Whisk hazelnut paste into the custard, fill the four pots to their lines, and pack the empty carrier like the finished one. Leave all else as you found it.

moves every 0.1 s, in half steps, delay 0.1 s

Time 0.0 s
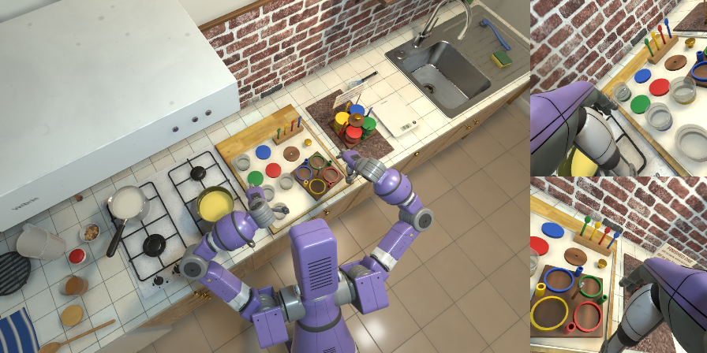C567 R590801384500600500473500596096t515488623i521606624m504606625r487607622e650795331 L502797347500600500527500404096t515512623i521394624m504394625r487393622e448780290

hold
R500496500 L500496500
R500484500e494498506 L501486499e503504514
R500470497e490490510 L501470499e505500521
R500458497e489480511 L501458499e509490523
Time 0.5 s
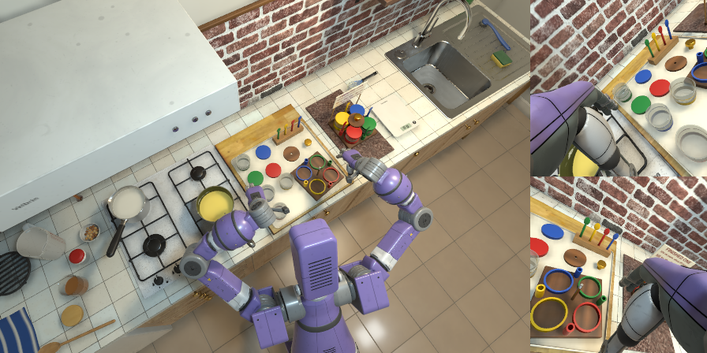C567 R590798384500600500473500596096t515488623i521606624m504606625r487607622e650795331 L502795347500600500527500404096t515512623i521394624m504394625r487393622e448780291

R501448499e487472510 L499448499e510480518
R500452500e489468506 L500452500501500501500e509476514
R500458500e494468503 L500458500e507474510
R500458500e494464500 L500458500e507472507
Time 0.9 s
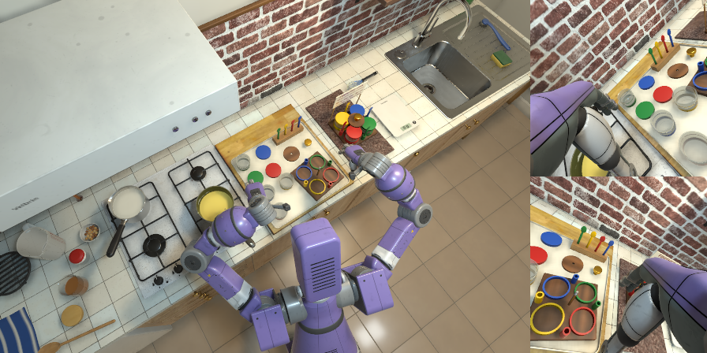C567 R590788384500600500473500596096t515488623i521606624m504606625r487607622e647789333 L502784346500600501527501404096t515512623i521394624m504394625r487393622e450776294

R500460500503500500500e497466500 L500462500e506472506
R500460500e496466501 L500460500e506472506
R500456500e496462499 L500456500e507468504
R500460500e494464500 L500460500e507472504
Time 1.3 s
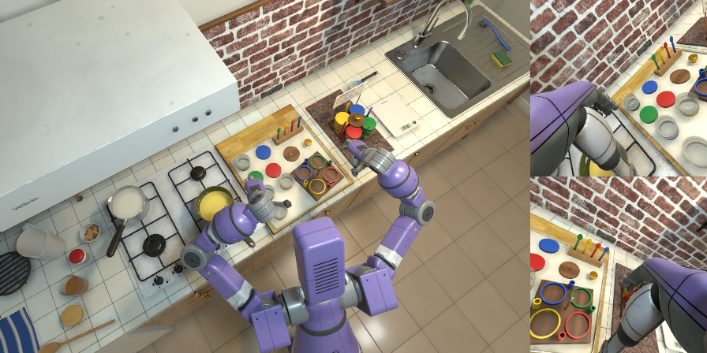C567 R590779384500600502473498596096t515488623i521606624m504606625r487607622e646782333 L502775346500600501527501404096t515512623i521394624m504394625r487393622e451770296

R500464500e496466499 L501464499e506472503
R500464500e496466499 L500462500e506472503
R500464500e496466499 L500464500e504472501
R500464500e496466499 L500466500e503470500
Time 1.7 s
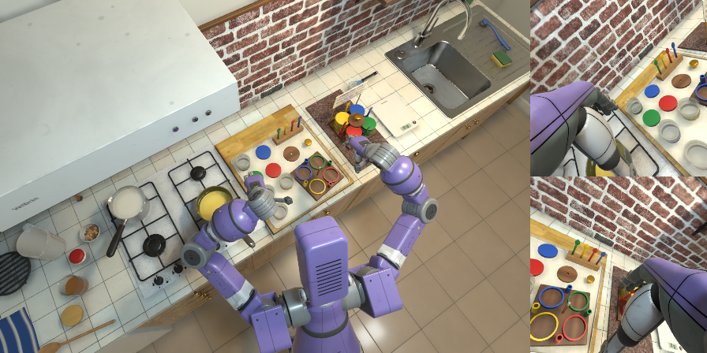C567 R590771384500600501473499596096t515488623i521606624m504606625r487607622e645775333 L502767346500600501527501404096t515512623i521394624m504394625r487393622e453764296

R499462501e497460497 L500462500e503464497
R499468501e500460494 L500466503e501464493
R500482503497500500500e500472494 L500480503499500499500e498474493
R500496503e500490500 L499496504e500494500
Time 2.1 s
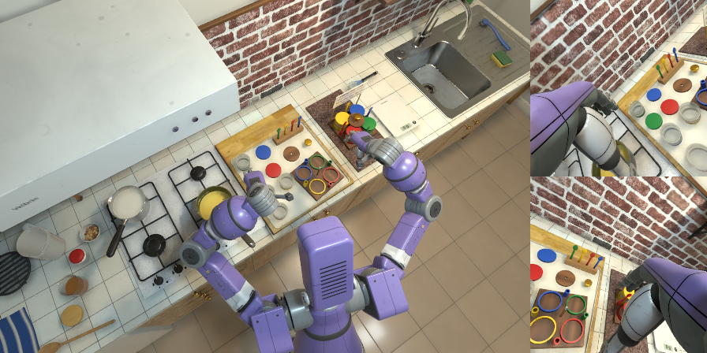C567 R589764384500600501473499596096t515488623i521606624m504606625r487607622e645767332 L502760346500600501527501404096t515512623i521394624m504394625r487393622e454757296

hold
hold
hold
hold
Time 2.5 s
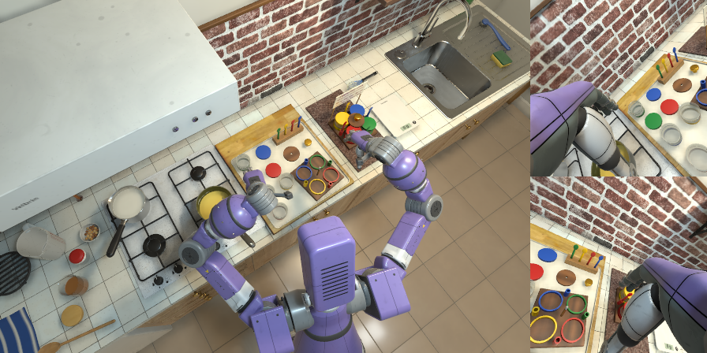C567 R589764384500600500473500596096t515488623i521606624m504606625r487607622e645766332 L502761347500600500527500404096t515512623i521394624m504394625r487393622e454757296

hold
R499500501
R492500500497500506500
R483502497495500514500
R474504495493500521500e507502498
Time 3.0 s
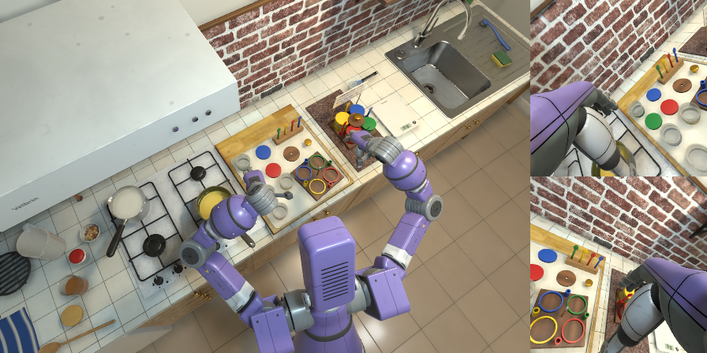C567 R589764384499600500473500596096t515488623i521606624m504606625r487607622e645766332 L502760347500600500527500404096t515512623i521394624m504394625r487393622e454756296

R466506492489502528500e513504493
R457504489485504538500e513508493
R450500488479504547500e511512494
R443494484474506553500e513512493
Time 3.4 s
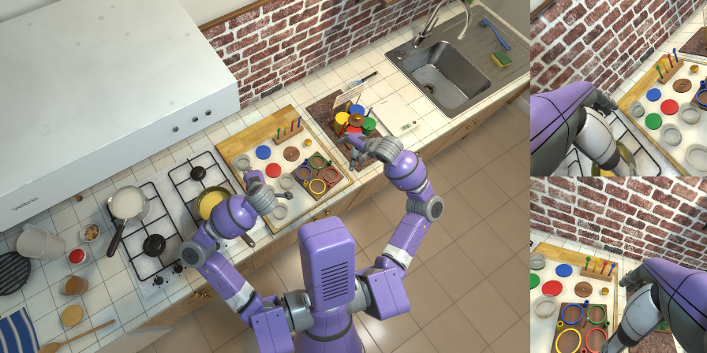C567 R581765382478597492474502597096t515488623i521606624m504606625r487607622e646767332 L502760347500600500527500404096t515512623i521394624m504394625r487393622e454756296

R439484480465510561500e514512491
R439474477457512567500e514512491
R443460478447516574500e515514490
R450446482437518581500e520518486
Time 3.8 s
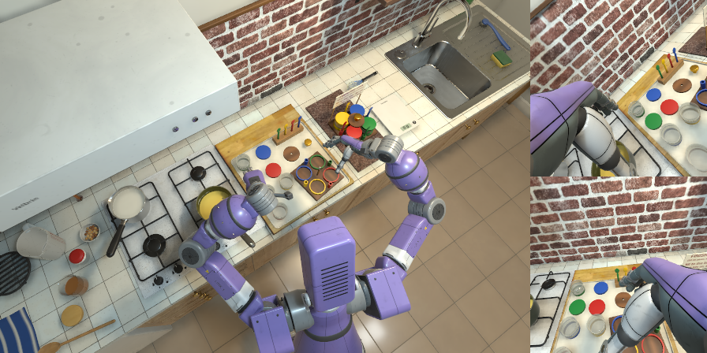C567 R567762378440576474477515596096t515488623i521606624m504606625r487607622e649769330 L502760347500600500527500404096t515512623i521394624m504394625r487393622e454756296

R465432491429520584500e521516484
R479418505416524589500e521518484
R500410523404524590500e521518484
R526408542395524593500e522516480
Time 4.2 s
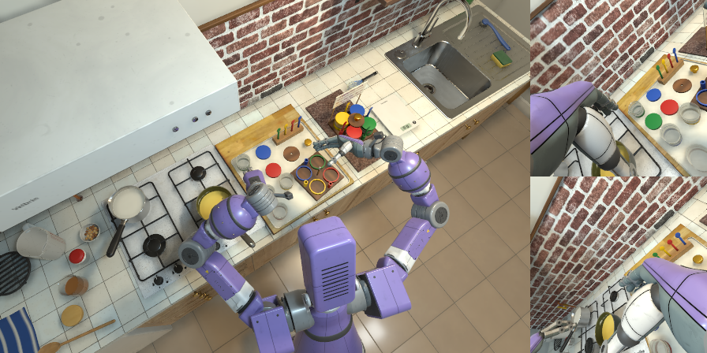C567 R557746375408510463472547584096t515488623i521606624m504606625r487607622e652773327 L502760347500600500527500404096t515512623i521394624m504394625r487393622e453756296

R552414564388524598500e522516480
R578432587383522601500e524516476
R599466610374520604500e522518477
R620488620376518605500e522512474
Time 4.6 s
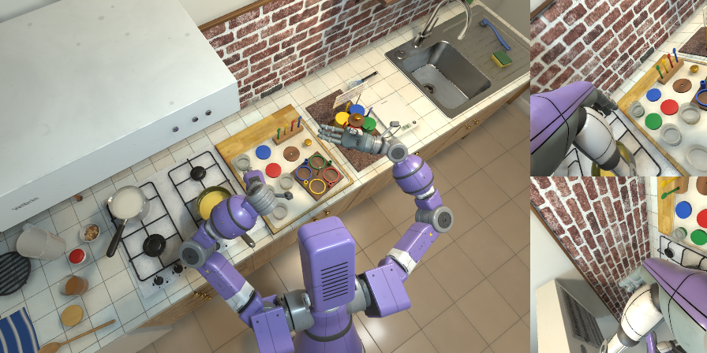C567 R568726389427432504439568541096t515488623i521606624m504606625r487607622e657776323 L502761347500600500527500404096t515512623i521394624m504394625r487393622e454757296

R630524621380520606500
R626532609398524602500
R609530592419530592500
R592526572436534577500
